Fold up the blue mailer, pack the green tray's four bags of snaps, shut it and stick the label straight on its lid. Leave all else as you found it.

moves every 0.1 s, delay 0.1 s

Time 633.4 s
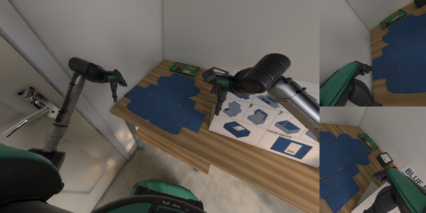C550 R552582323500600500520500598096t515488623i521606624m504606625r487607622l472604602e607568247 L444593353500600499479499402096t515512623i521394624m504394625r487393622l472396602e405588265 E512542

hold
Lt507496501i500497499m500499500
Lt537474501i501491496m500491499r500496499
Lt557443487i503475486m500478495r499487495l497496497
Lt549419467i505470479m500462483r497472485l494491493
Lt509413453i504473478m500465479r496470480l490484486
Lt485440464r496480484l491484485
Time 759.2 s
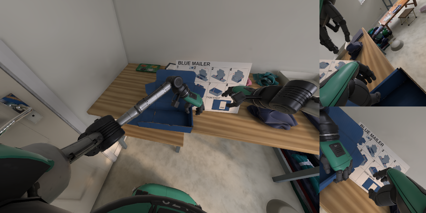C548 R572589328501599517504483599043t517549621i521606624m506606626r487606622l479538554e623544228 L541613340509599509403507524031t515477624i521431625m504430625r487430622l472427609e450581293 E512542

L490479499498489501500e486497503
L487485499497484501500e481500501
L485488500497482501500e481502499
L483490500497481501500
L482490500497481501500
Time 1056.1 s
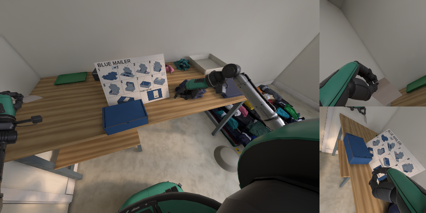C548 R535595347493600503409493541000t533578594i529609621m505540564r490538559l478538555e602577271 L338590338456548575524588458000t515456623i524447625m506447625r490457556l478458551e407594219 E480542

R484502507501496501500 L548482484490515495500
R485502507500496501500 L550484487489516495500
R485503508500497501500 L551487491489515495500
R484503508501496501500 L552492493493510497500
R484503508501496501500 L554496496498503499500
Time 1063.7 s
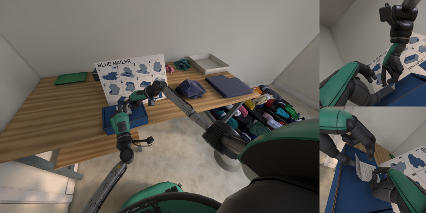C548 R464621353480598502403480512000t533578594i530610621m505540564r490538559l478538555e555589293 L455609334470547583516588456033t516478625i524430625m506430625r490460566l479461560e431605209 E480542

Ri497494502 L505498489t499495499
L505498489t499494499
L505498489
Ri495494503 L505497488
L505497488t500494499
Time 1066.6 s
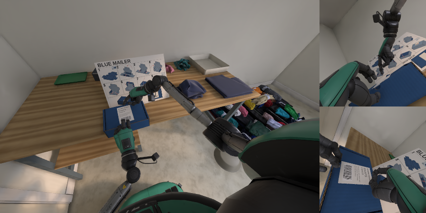C548 R465615354483598502402483512000t533578594i529610622m505540564r490538559l478538555e556587295 L460618321468547582517588456031t515476624i524430625m506430625r490460566l479461560e431605200 E480542

L496500509
L497500509
L497500509
L496500509
L497499507
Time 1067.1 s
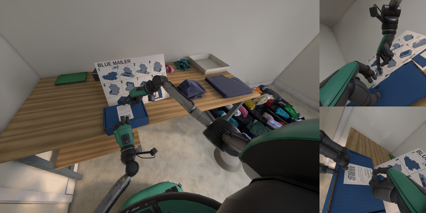C548 R466615354483598502402483512000t533578594i529610621m505540564r490538559l478538555e556587295 L458619325468547582517588456031t515476624i524430625m506430625r490460566l479461560e431605204 E480542

hold
Lt501500501
L500500500
hold
hold
Lt500499500
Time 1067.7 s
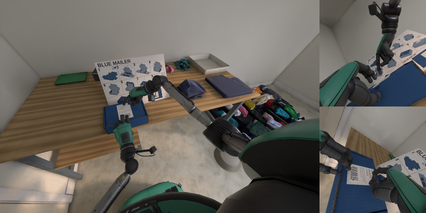C548 R466615354483598502402483512000t533578594i529610621m505540564r490538559l478538555e556587295 L458618327468547582517588456031t515477625i524430625m506430625r490460566l479461560e431605205 E480542

hold
hold
Lt500500499
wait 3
R486504502 L499496489
R473510504 L497492479
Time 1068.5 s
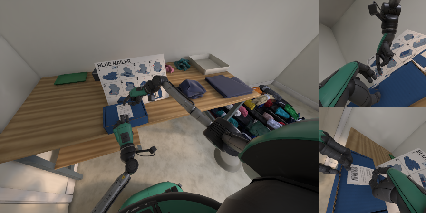C548 R466615354483598502402483512000t533578594i529610621m505540564r490538559l478538555e556587295 L458619327468547582517588456031t515476624i524430625m506430625r490460566l479461560e431605205 E480542

R477517503 L484486474501498500500
R491519501 L470480475502497500500
R500514500 L461477477502497501500
R501505500 L458476481502497501500
R500496500i499498501 L453479487
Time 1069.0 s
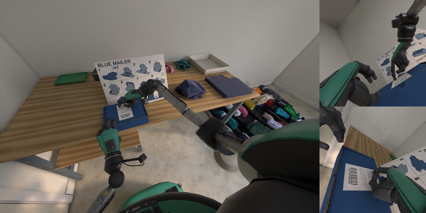C548 R458621355482598502403481512000t533578594i529612620m505540564r490538559l478538555e549587296 L445609315465545582518589458031t515476624i524430625m506430625r490460566l479461560e422602194 E480542

R503487501i499496501 L449481494499500500500
R521487508 L447483500498501499500
R539495514i500499500 L447484503497502499500
R533509511i500501500 L448485504497502499500e465472495
R513517505 L448485505496502499500e465470497
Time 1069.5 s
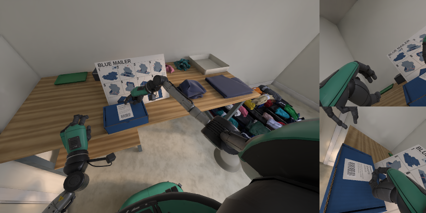C548 R468618359483598503402483513000t533578594i528609621m505540564r490538559l478538555e555586296 L418601313467548581518588455031t515476624i524430625m506430625r490460566l479461560e405591186 E480542

R500514501 L446486506496502499500e468469498
R499505500 L449487505497502499500e473469498
R500495499i500498501 L467491504
R499487498 L488497502499500499500
R498488488
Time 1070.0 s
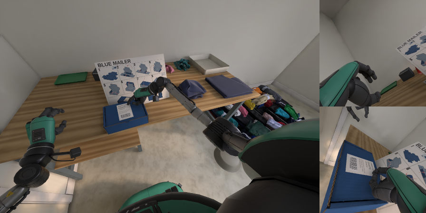C548 R470620359482598502402482512000t533578594i529610621m505540564r490538559l478538555e556587295 L397595315471553580518585450031t515476624i524430625m506430625r490460566l479461560e391576185 E480542

R497493477 L501499499500499500500
R496499470
R496501472
R497510482
R499517494
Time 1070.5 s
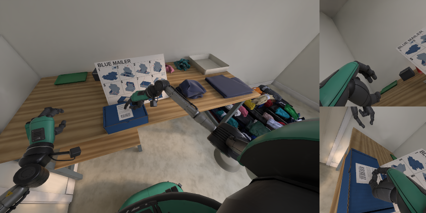C548 R468617348483598503402483512000t533578594i529609622m505540564r490538559l478538555e560590291 L397595315471553580519585450031t515476624i524430625m506430625r490460566l479461560e390576185 E480542

R500514500
R500504500
R500495500
R502487498
R517487486
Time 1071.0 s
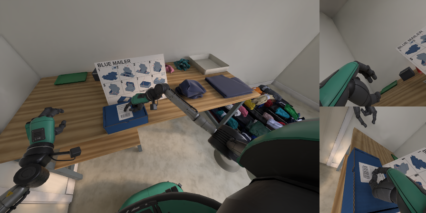C548 R468620346482598502402482512000t533578594i529610621m505540564r490538559l478538555e561591290 L397595315471553579519585450031t515476624i524430625m506430625r490460566l479461560e390576185 E480542

R531495475
R527508479
R512516491
R501514499
R499505501
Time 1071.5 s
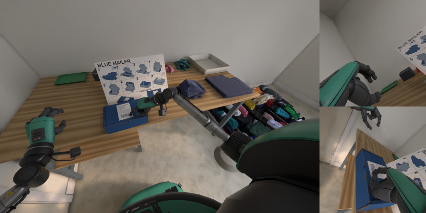C548 R476621339482598502402482513000t533578594i529610621m505540564r490538559l478538555e571592284 L396595315471553580519585450031t515476624i524430625m506430625r490460566l479461560e390576185 E480542

R500494500500500499500
R497486498
R478487492
R461496486
R468509488
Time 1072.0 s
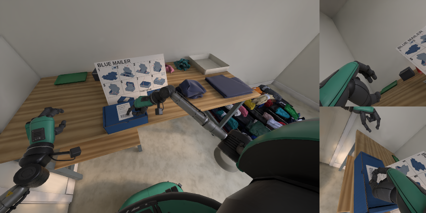C548 R471617337482598502402482512000t533578594i529609622m505540564r490538559l478538555e569592285 L396595315470553579519585450031t515476624i524430625m506430625r490460566l479461560e390576184 E480542

R487516495
R500513499
R502503500
R502487501
R504471503
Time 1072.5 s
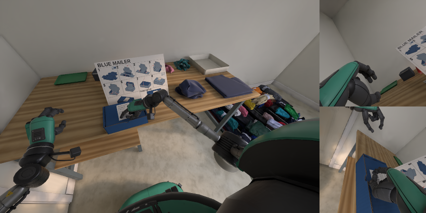C548 R465621335482598502402482512000t533578594i529612621m505540564r490538559l478538555e564594285 L396595315471553580519585450031t515476624i524430625m506430625r490460566l479461560e390576185 E480542

R517465508500503499500e508493506
R531471512499507498500
R541478515499509498500
R543482516499509498500
R543484517499509498500
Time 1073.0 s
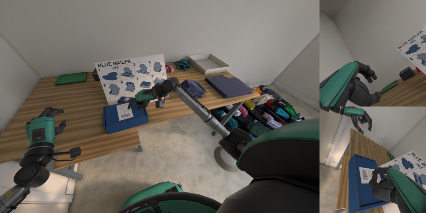C548 R479607340485599503404484522000t533578594i529610622m505540564r490538559l478538555e570590287 L397595315471553580519585450031t515476624i524430625m506430625r490460566l479461560e390576185 E480542

R539484516499508498500
R525490510499505498500
hold
hold
R500500500
